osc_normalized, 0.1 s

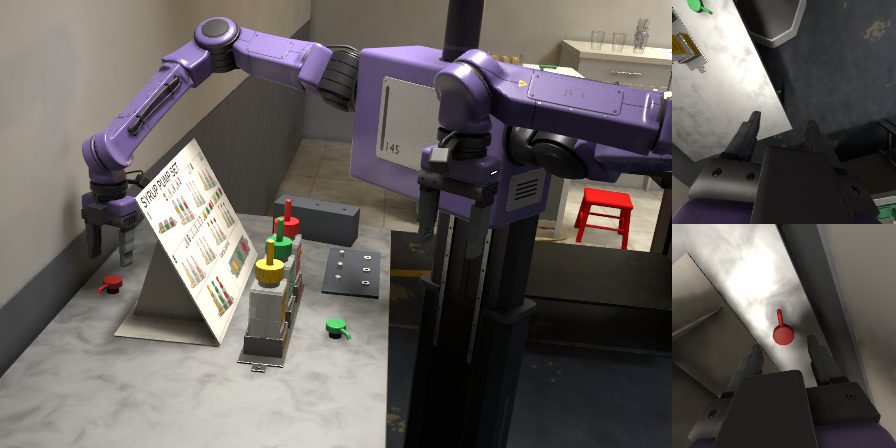R 461 -469 81, 0 0 -100, 40 -91 0, 64. L 340 240 327, 0 0 -100, -15 99 0, 64. Base. Camera 1155 822 705, -67 -66 -35, -72 69 8

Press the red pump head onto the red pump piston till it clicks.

[-0.005, -0.004, -0.075, 0.000, 0.000, 0.000, -0.23, 0.000, 0.000, 0.000, 0.000, 0.000, 0.000, -0.37, 0.000, 0.000, 0.000]
